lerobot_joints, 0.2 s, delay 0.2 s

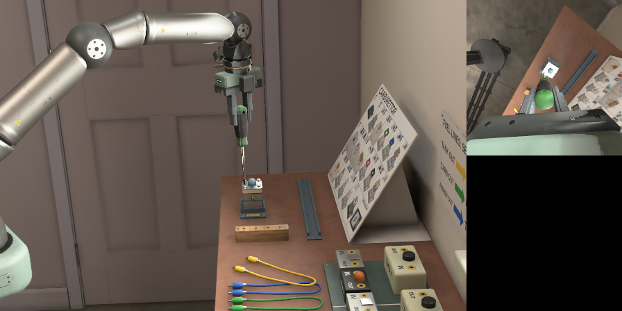R joints 4 48 -1 50 1 82 83, 709 -50 256, 0 0 -100, 100 4 0, 32. Torso joints 579. Base. Camera -308 -1557 845, 51 78 -35, 82 -56 -5
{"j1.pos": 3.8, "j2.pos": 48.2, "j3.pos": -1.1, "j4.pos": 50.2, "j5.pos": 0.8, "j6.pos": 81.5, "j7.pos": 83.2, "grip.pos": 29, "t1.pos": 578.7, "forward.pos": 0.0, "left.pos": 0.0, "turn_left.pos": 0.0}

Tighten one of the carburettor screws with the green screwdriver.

{"j1.pos": 8.8, "j2.pos": 48.2, "j3.pos": 9.9, "j4.pos": 50.6, "j5.pos": -7.3, "j6.pos": 81.6, "j7.pos": 32.5, "grip.pos": 24, "t1.pos": 579.2, "forward.pos": 0.1, "left.pos": 0.1, "turn_left.pos": 0.0}
